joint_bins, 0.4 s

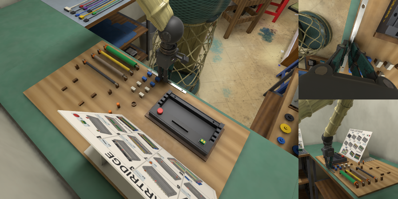R joints 120 4 48 116 -73 -44 13, 547 119 38, 0 1 -100, 99 -15 0, 13. Torso joints 619. Camera 986 290 585, -45 -26 -85, -51 86 1

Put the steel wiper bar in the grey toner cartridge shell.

128 127 127 128 128 129 128 0 128
